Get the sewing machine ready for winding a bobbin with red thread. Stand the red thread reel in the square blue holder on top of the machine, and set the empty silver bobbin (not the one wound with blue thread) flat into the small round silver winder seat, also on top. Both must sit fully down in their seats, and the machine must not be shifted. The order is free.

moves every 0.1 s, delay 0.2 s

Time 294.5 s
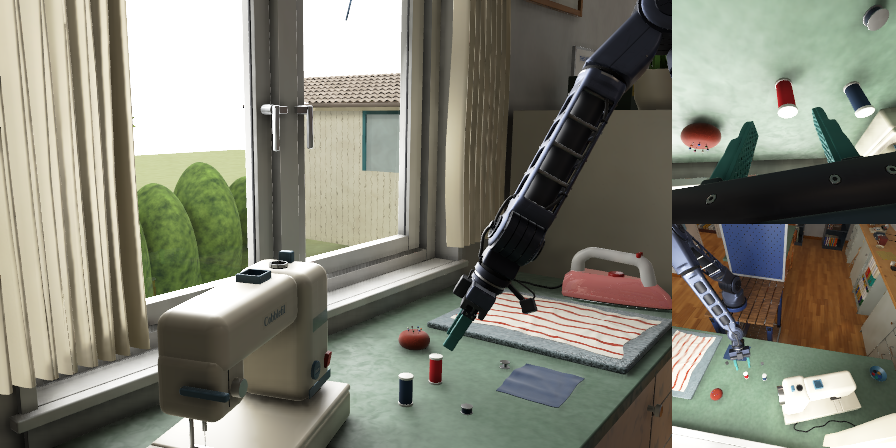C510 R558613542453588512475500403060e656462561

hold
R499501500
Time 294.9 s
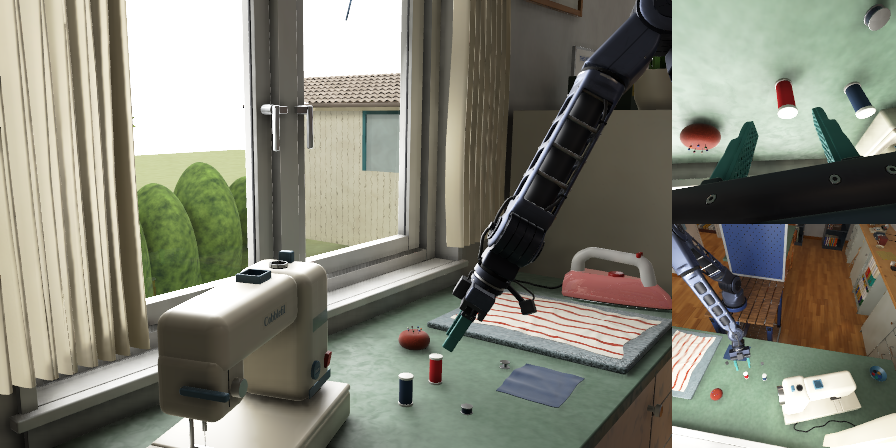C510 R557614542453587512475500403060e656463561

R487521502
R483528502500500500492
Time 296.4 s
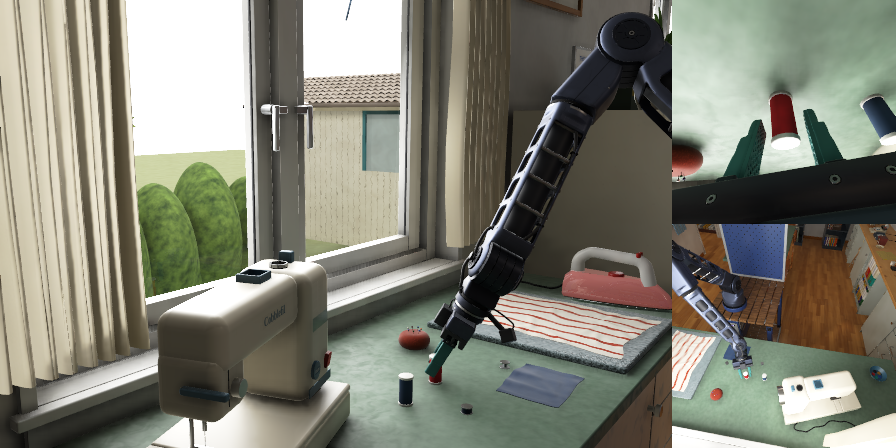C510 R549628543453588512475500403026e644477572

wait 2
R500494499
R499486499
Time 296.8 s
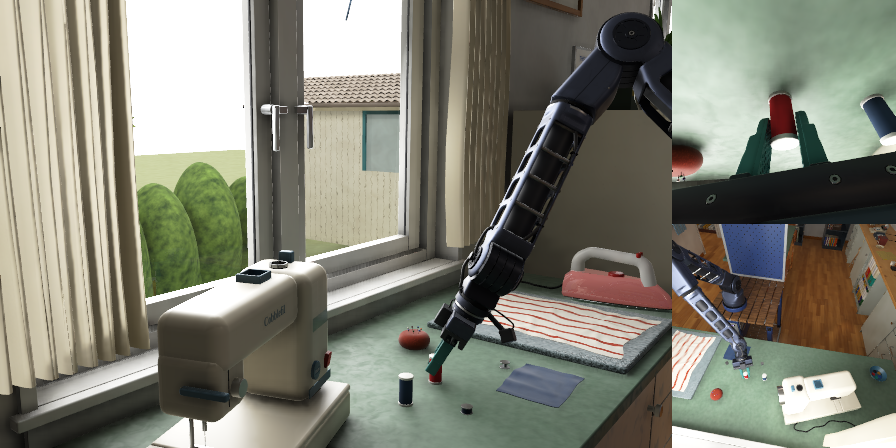C510 R549628543453588512475500403026e644477572

R499474499
R498463499
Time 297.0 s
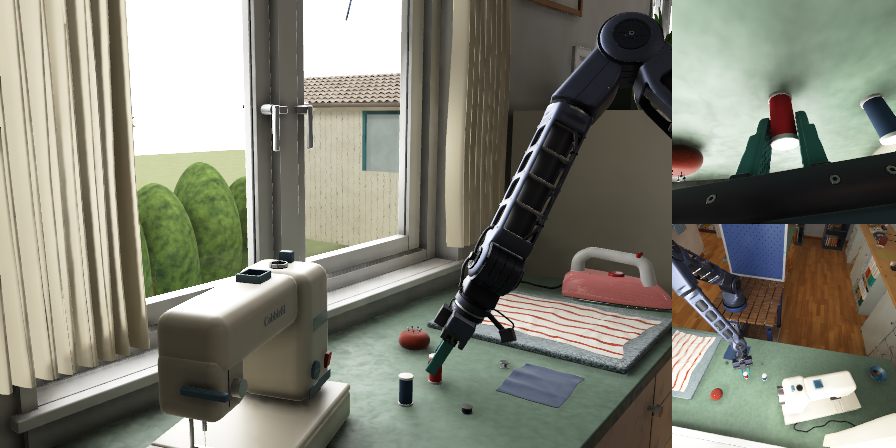C510 R549627543453588512475500403026e644476571

R497450498500499500500
R494439496500498500500
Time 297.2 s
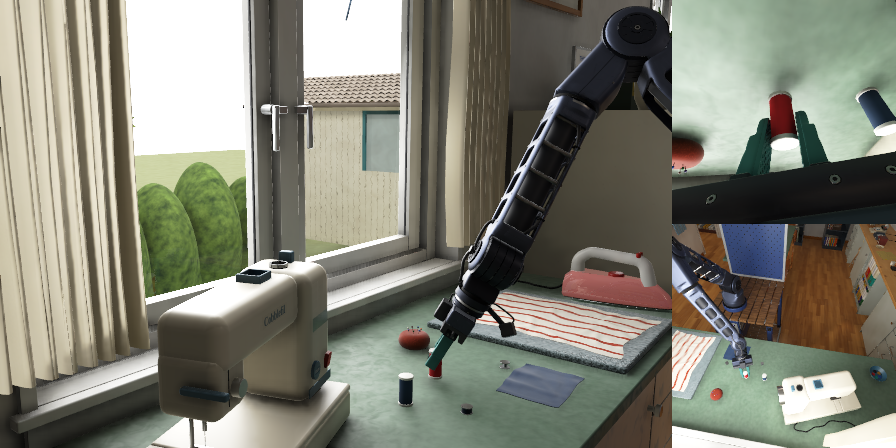C510 R549622543453588512475500403026e647472568

R491431493500497500500e537461466
R488427491500496500500e540469479
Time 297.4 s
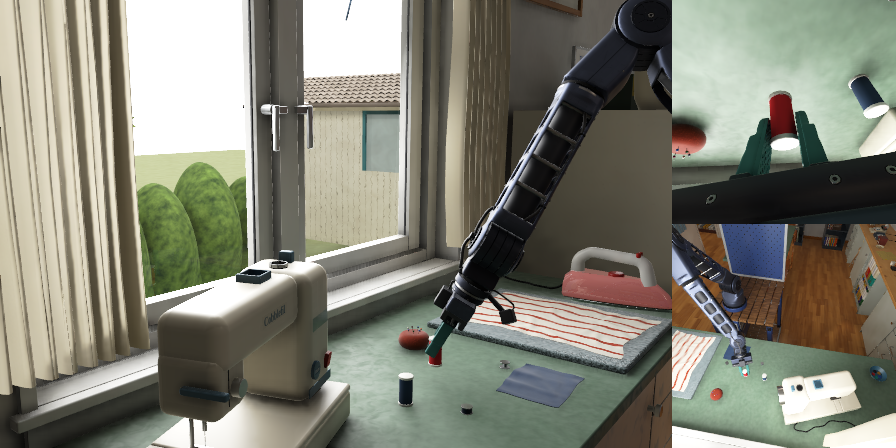C510 R549614543453588512476500403026e651466562

R484426488499495500500e540479493
R481426485499494500500e536486502
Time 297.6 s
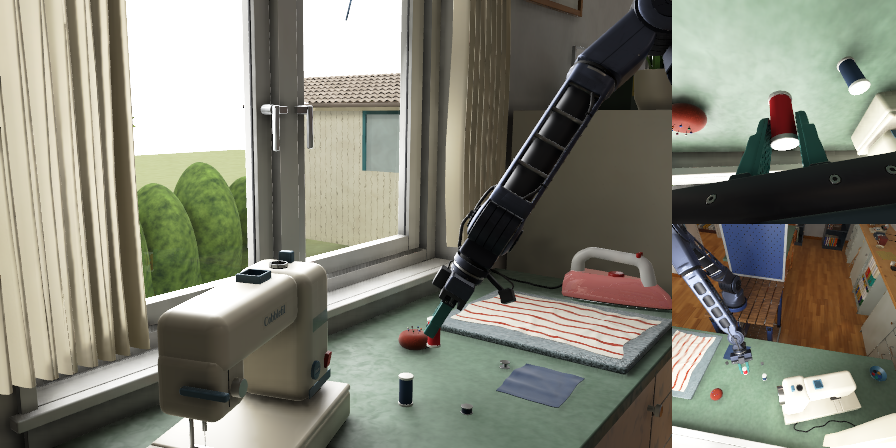C510 R547603542453588511477500403026e657460558

R476427482499494500500e528492507
R473430478500493500500e520497509
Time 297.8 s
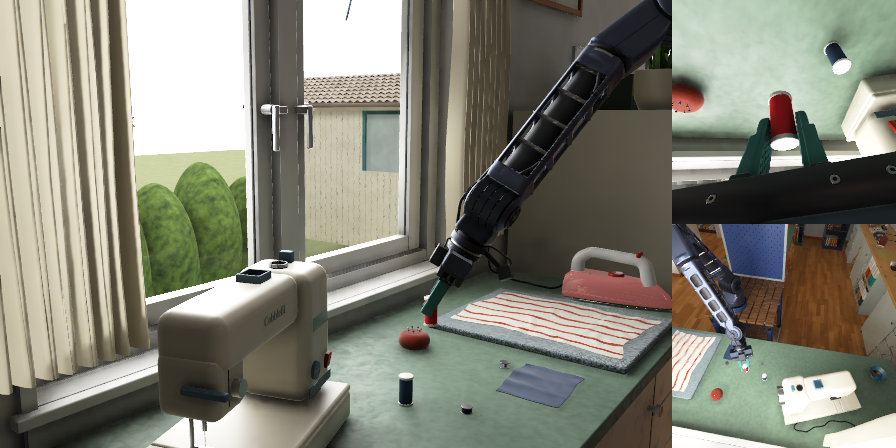C510 R545592540453588510480500402026e663457558

R469433474500493500500
R465436471500493500500
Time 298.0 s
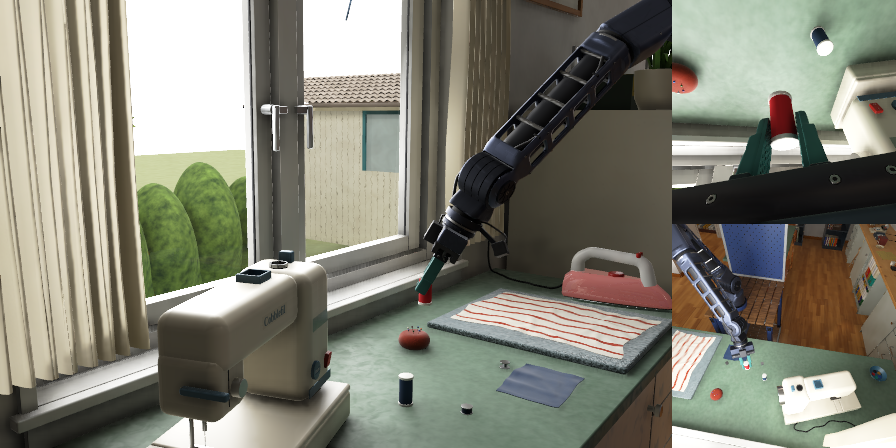C510 R542584537453588508482500402026e665457558

R461440468500493500500
R457445466500493500500e482511507
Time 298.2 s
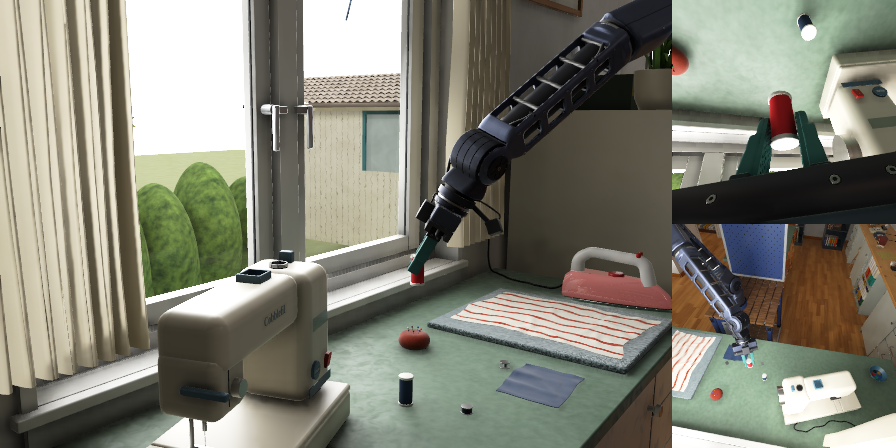C510 R536572532452588507487500401026e667457560

R453450463500493500500
R450455461500493500500
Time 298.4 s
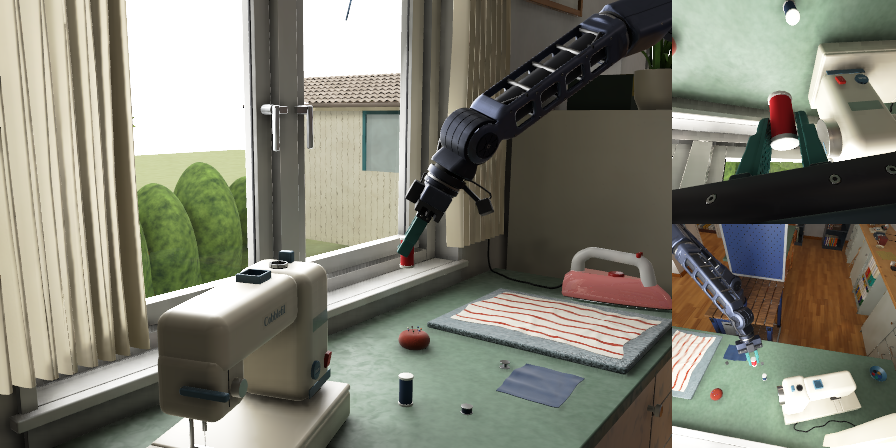C510 R530563527452588505490500400026e665458560

R446461458499493500500
R444467456500493500500e452522496
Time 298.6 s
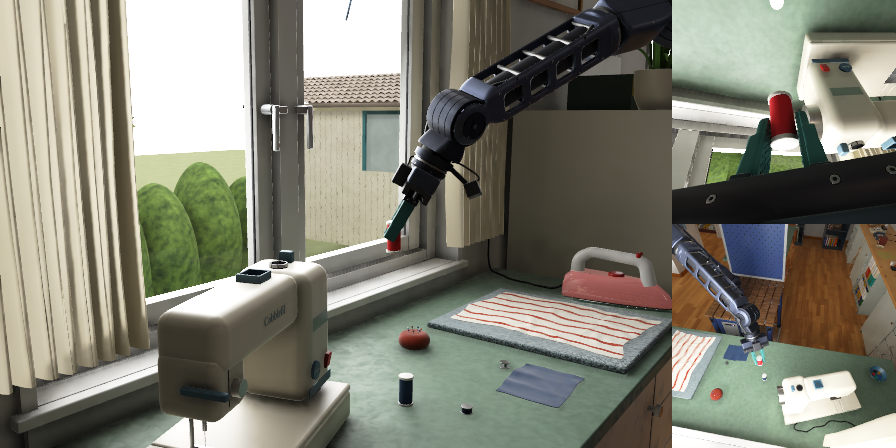C510 R525558523452588504493500400026e664459561

R442474454500493500500e446525493
R441479453500493500500e443528489
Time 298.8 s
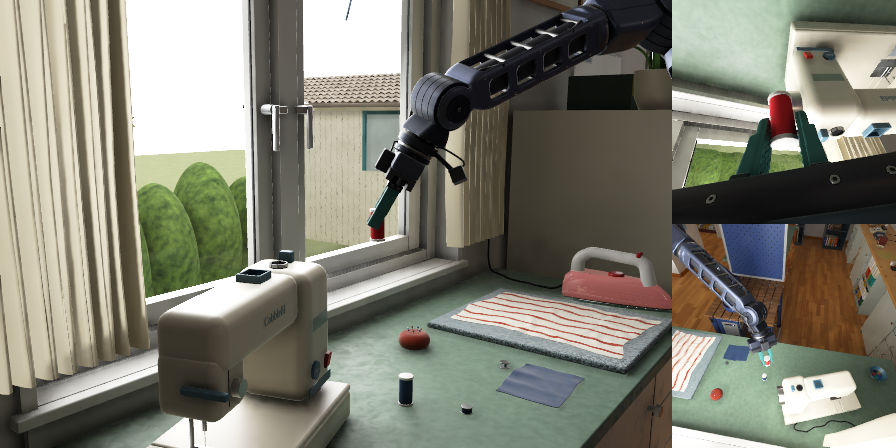C510 R515551515453588501497500400026e654463560

R440486452500494501500e440530484
R439492452500494501500
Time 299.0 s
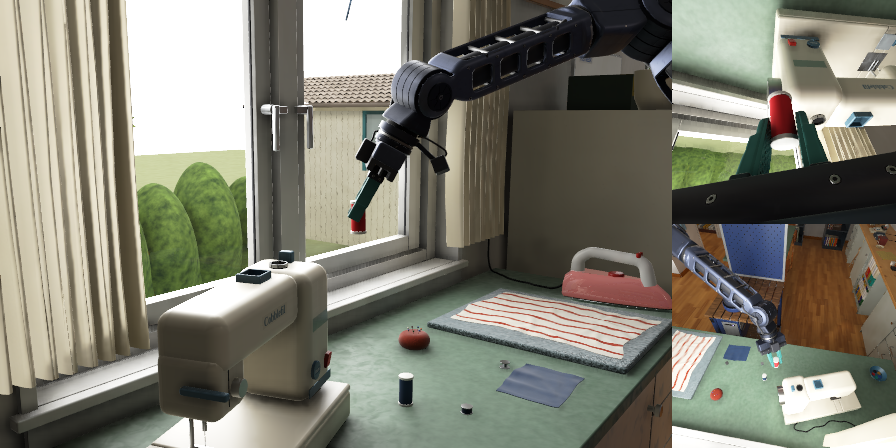C510 R507547508453588499501500400026e646467559

R439499451500495501500
R440504452500495501500
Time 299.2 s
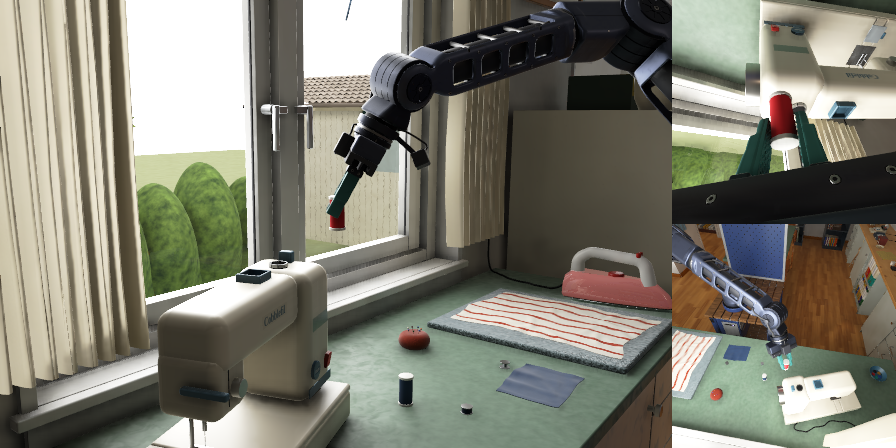C510 R498545500453588498504500400026e637472556

R444510456e443536471
R450513461
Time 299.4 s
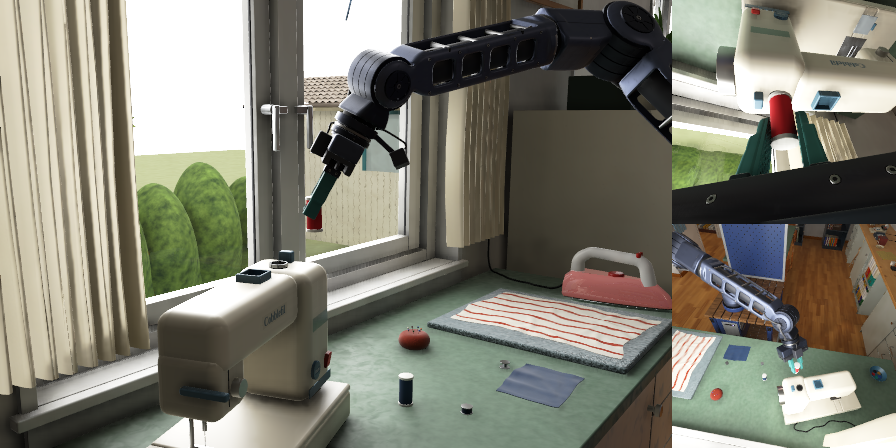C510 R489546493453588496507500400026e628477552

R460515468500499500500
R469513475
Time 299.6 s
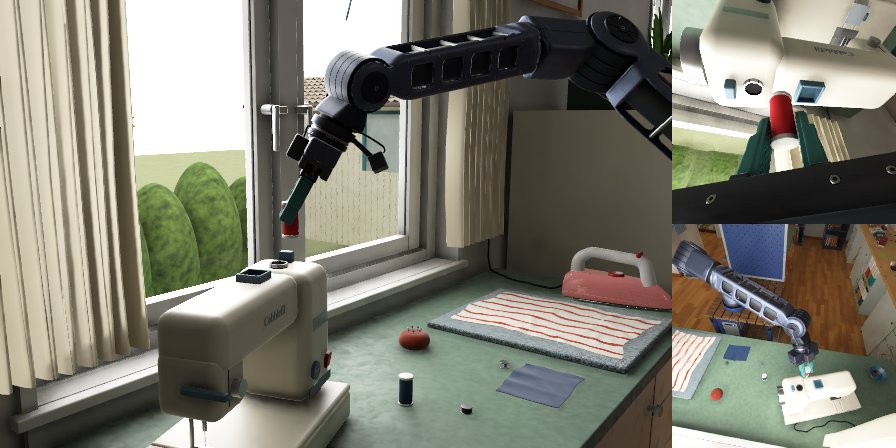C510 R483547488453588496508500400026e623479549

R479511483
R486508489
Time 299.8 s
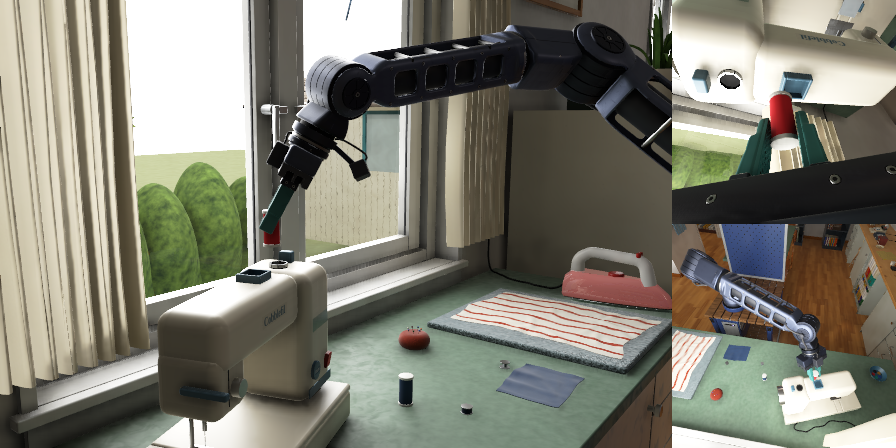C510 R477549482453588496509500400026e616484545

R492504493
hold
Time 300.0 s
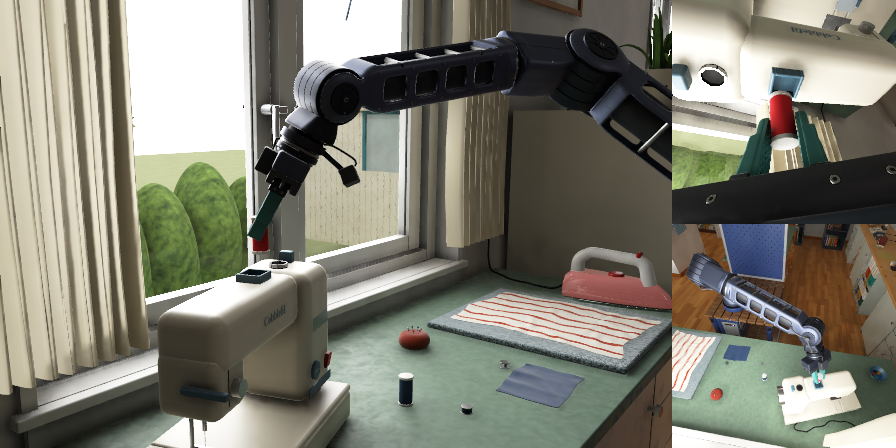C510 R474551480453588496509500400026e611488541

hold
hold
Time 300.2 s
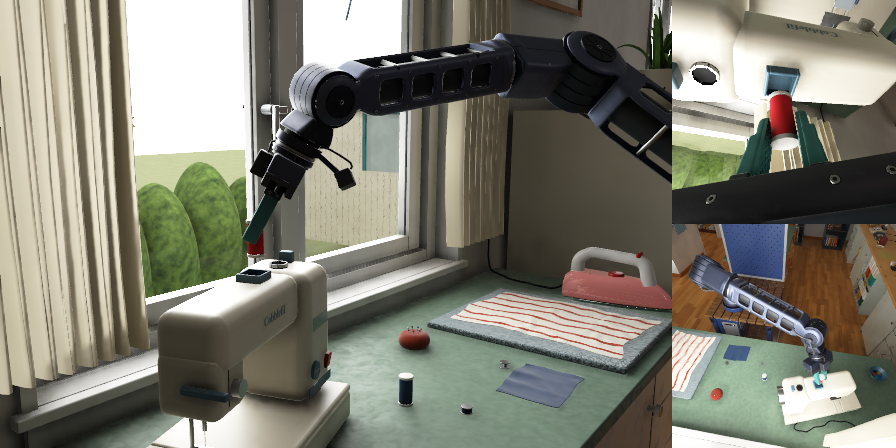C510 R473552479453588496509500400026e611489541

hold
R500501500
R499503500
R499506500
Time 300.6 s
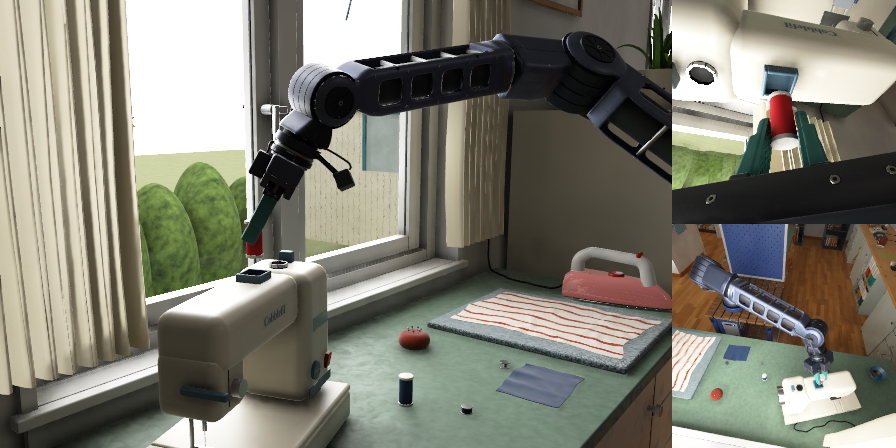C510 R473552478453588496509500400026e610489540

R498507500
R499508500
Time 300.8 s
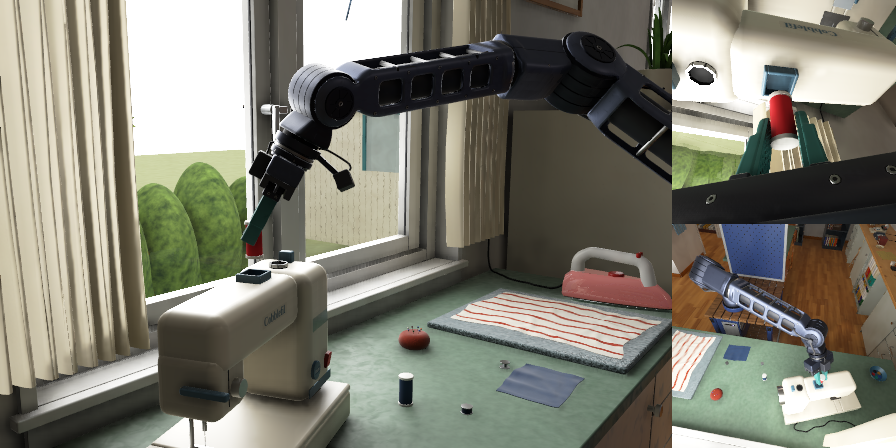C510 R473552478453588496509500400026e610489540

R499508499
R499508499
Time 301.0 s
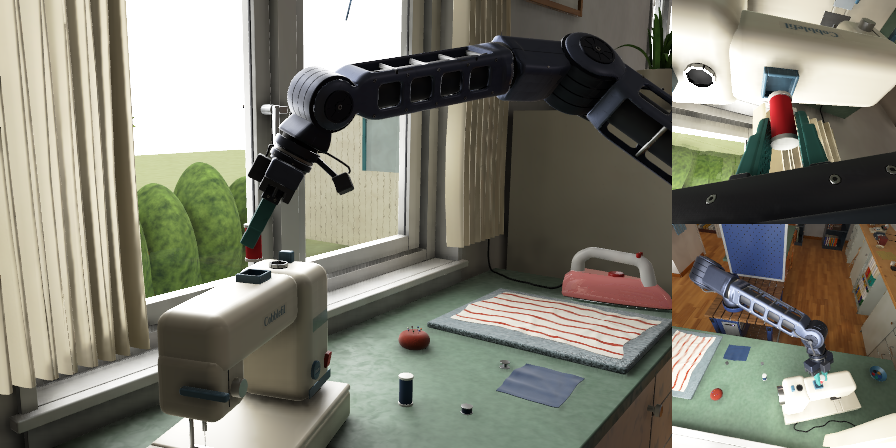C510 R472553478453588495509500400026e610490540

R500508499
R500507500
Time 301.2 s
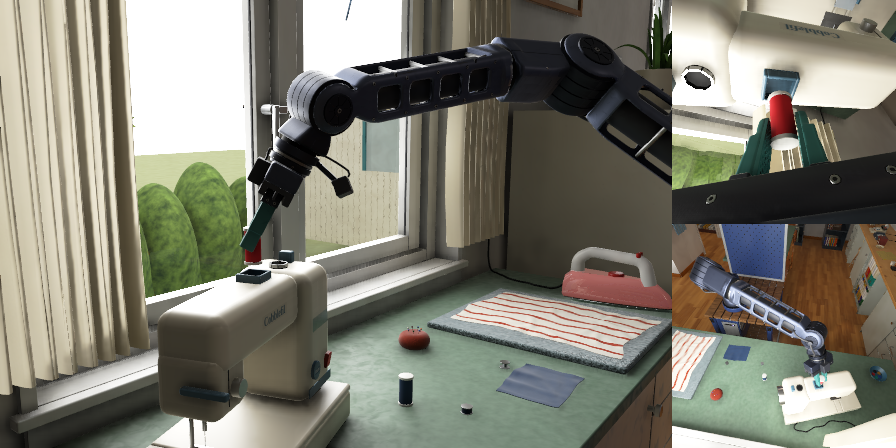C510 R472554478453588495509500400026e610490540

R500507500
R500507500e498504504
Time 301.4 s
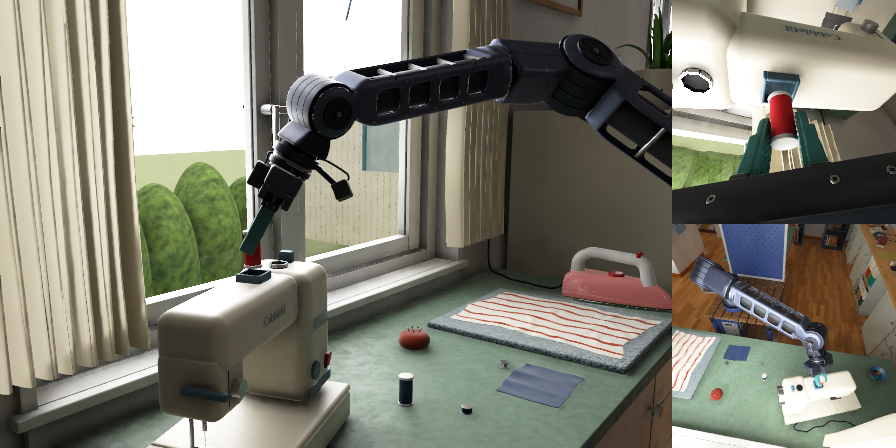C510 R472556478453588496509500400026e609490540

R500508500
R500508500
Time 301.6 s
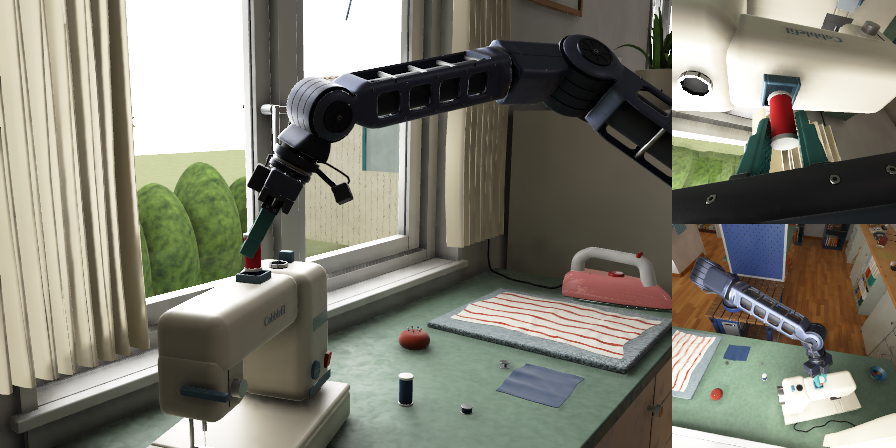C510 R472557478453588496509500400026e609490540

R500508500
R500507500
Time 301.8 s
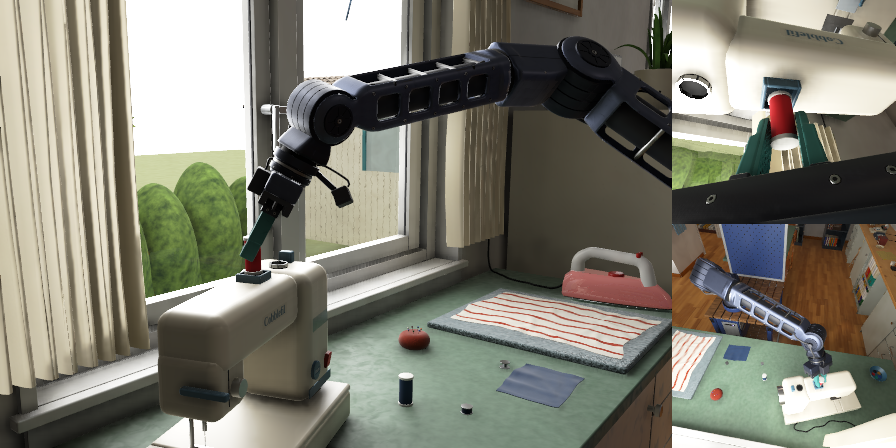C510 R472558478453588496509500400026e609491541

R500506500
R500504500
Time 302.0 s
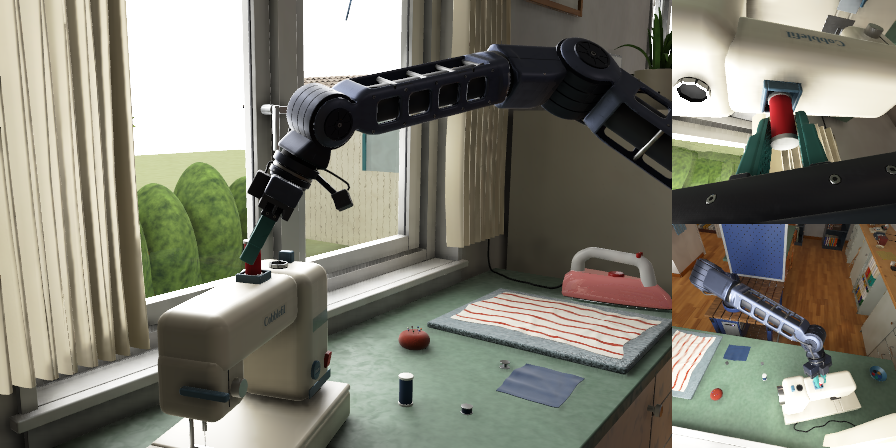C510 R472559478453588496509500400026e609491541

hold
R500502500
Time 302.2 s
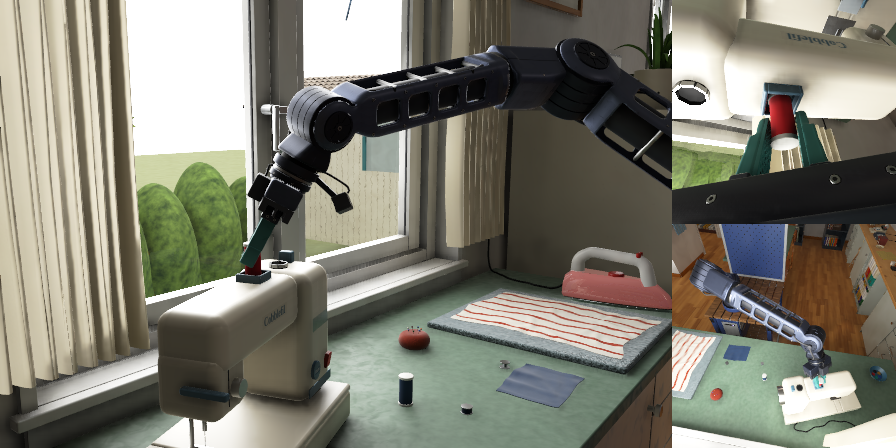C510 R472560478453588496509500400026e609492541

hold
hold
R500502500500500500518
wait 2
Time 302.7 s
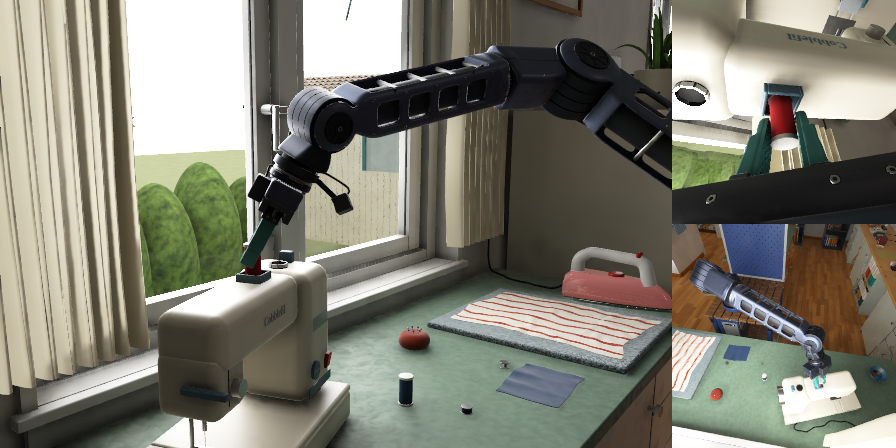C510 R472560478452588496509500400026e609492541

hold
hold
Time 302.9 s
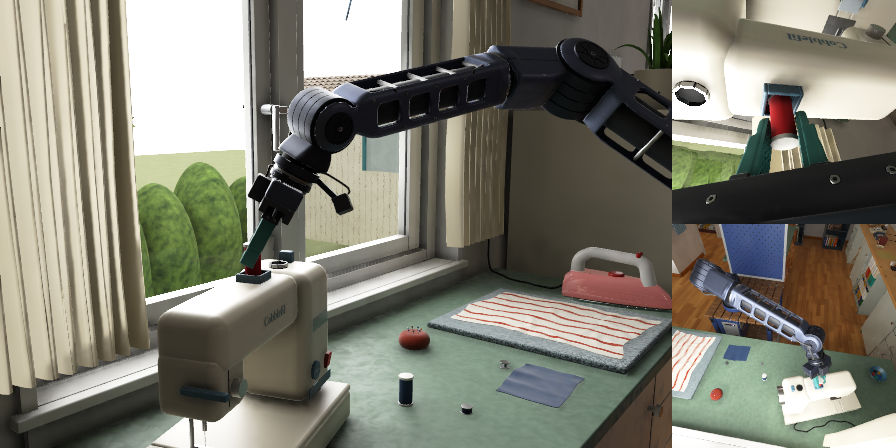C510 R472560478452588496509500400036e609491541

hold
R501496500
R503491500
R507482501
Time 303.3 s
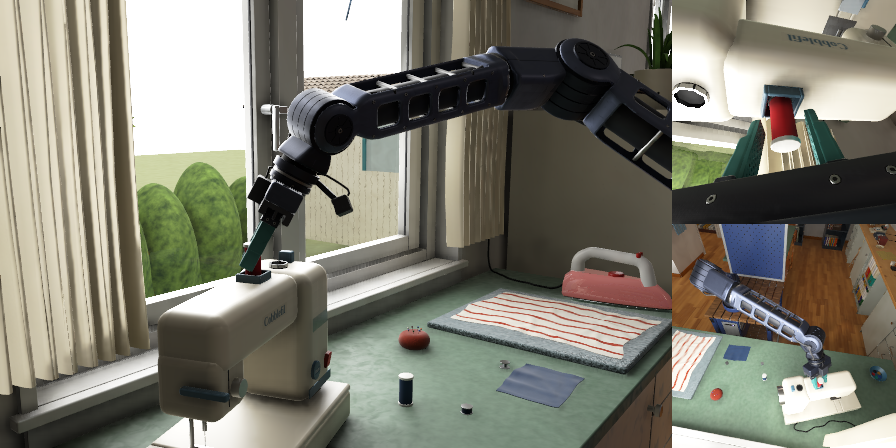C510 R472561478452588496509500400044e609492541

R510474501
R519470506
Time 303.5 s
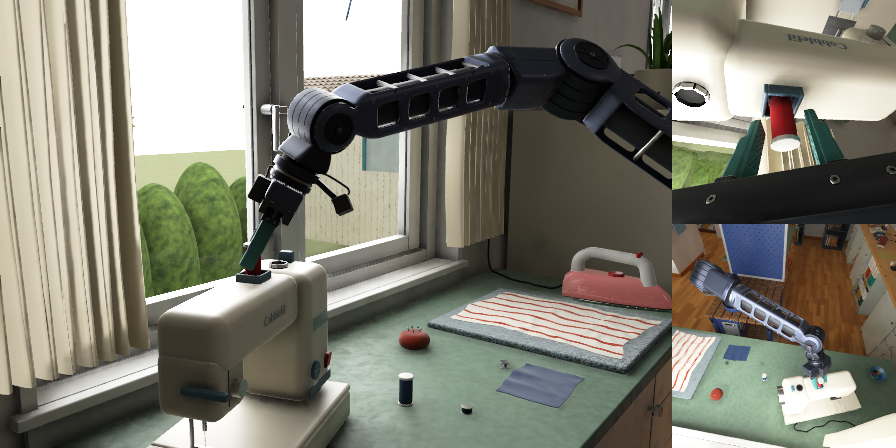C510 R472560478452588496509500400044e609491541

R532470513500501500500e531473515
R546475522500502500500
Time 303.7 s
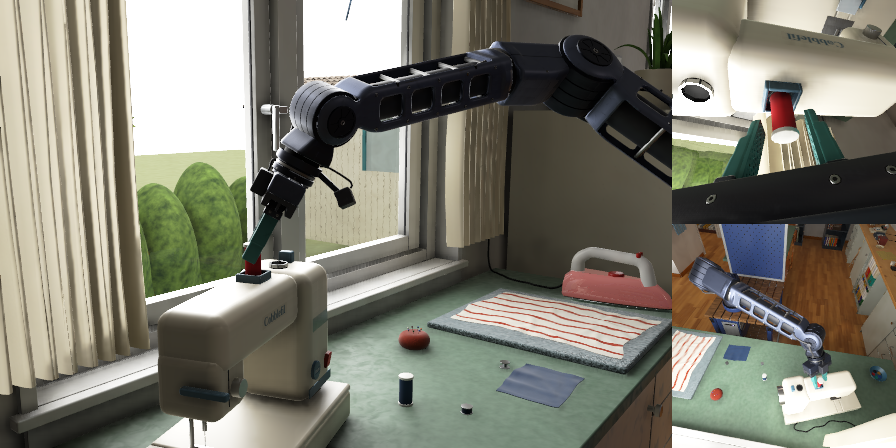C510 R474556479452588496509500400044e612488541

R557481530500504500500
R564488534500505500500
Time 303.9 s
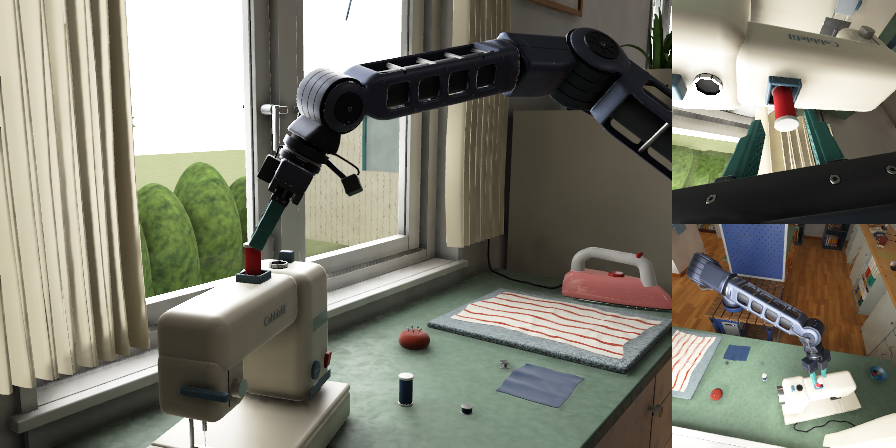C510 R478551481452588496508500400044e617483544

R567495537500506499500e564458521
R568501538500506499500e564461518
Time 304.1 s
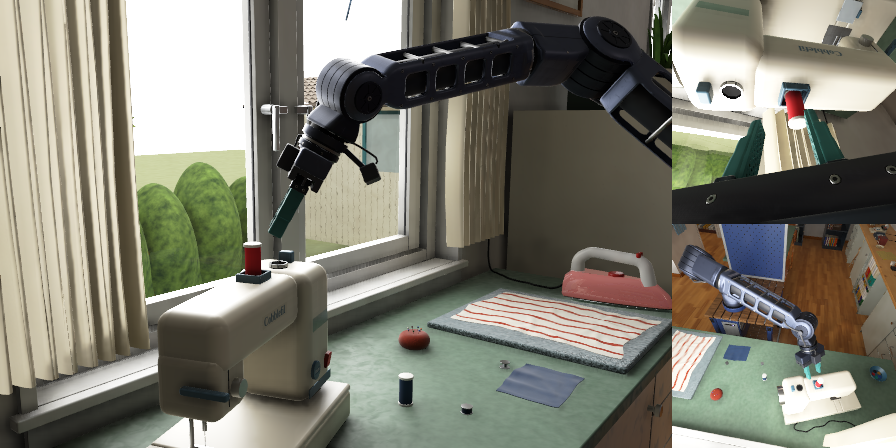C510 R487548485452588497507500400044e626477548

R568507538500507499500e563464515
R567513538500508499500e562465509
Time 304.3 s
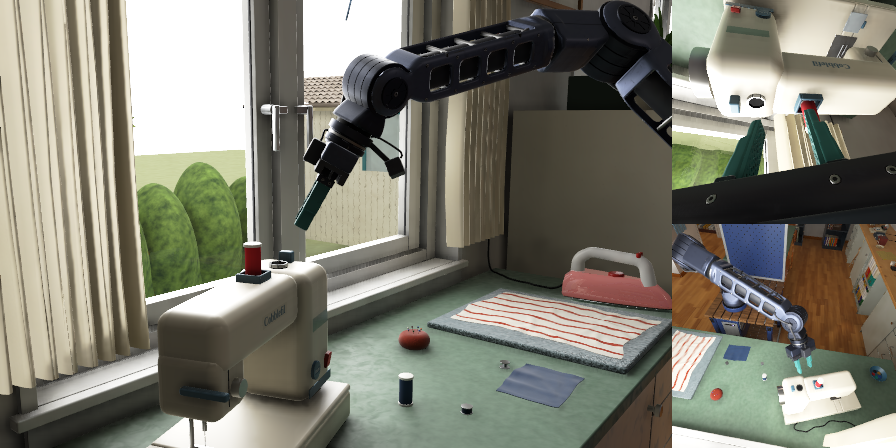C510 R494547490452588498504500400044e631473550

R567518537500508499500e560467503
R566522538500509499500e558469498
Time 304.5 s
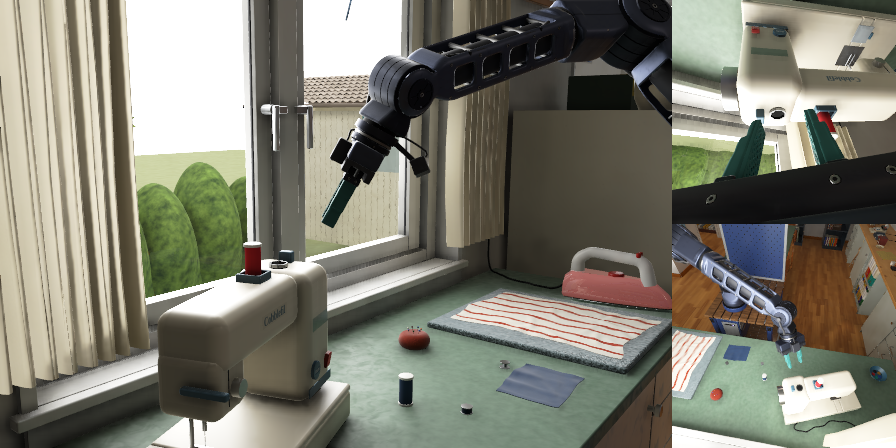C510 R506548497452588500500500400044e645465554

R565525537500509499500e556471494
R564527537500510499503e553473490
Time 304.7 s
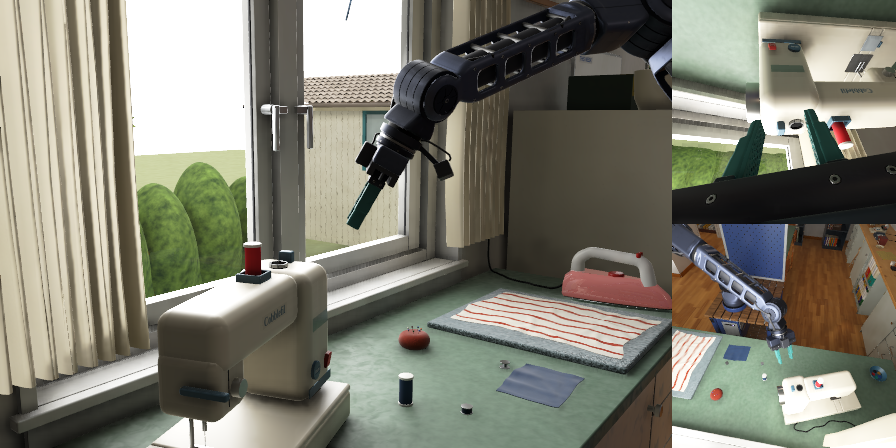C510 R516551503452588502496500400044e654460554

R563530537500510499500e549475487
R562532537500510499500
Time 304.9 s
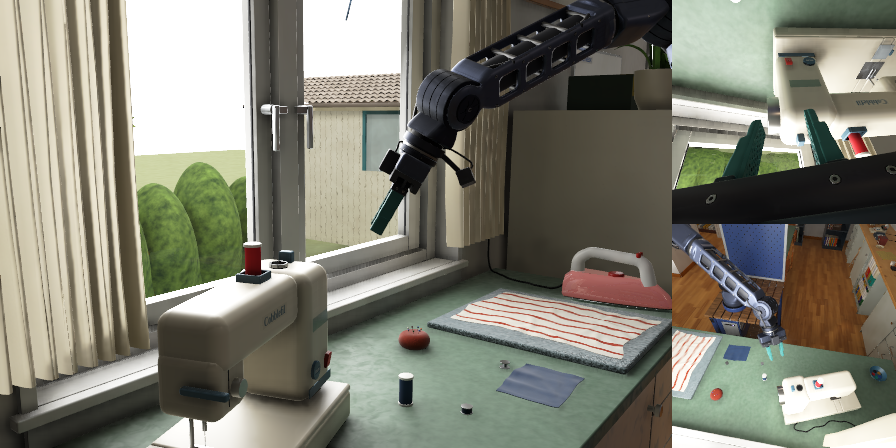C510 R525555509452588504491500400044e662456553

R561535537500510499500
R560537536500510499500
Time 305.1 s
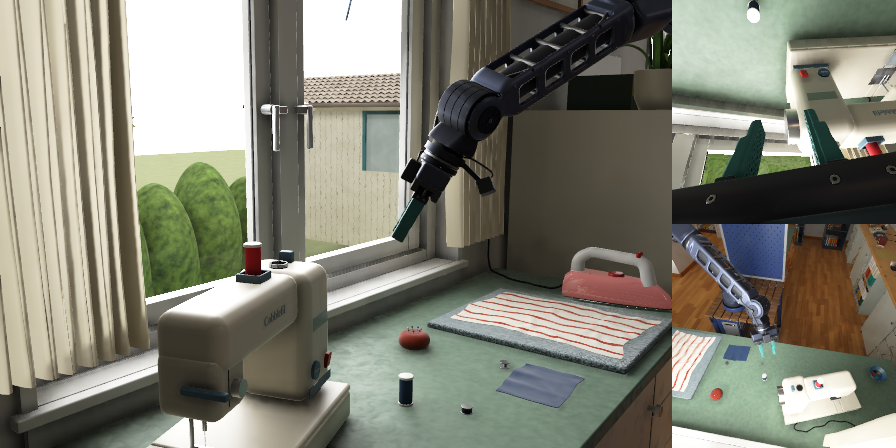C510 R534559515453588506486500401044e669452551

R559538536500510499500e531483478
R558540536500509499500e526486479
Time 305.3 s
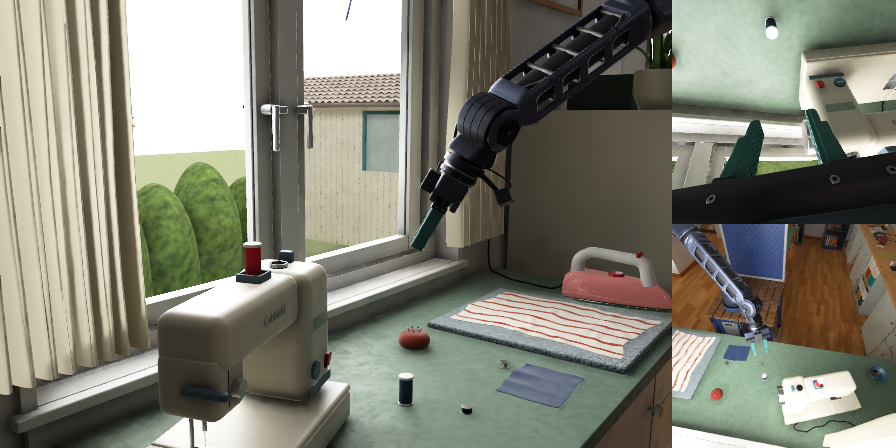C510 R543564521453588509481500402047e675449548

R557541536500509499500e521488480
R555543535500509500500e515490480
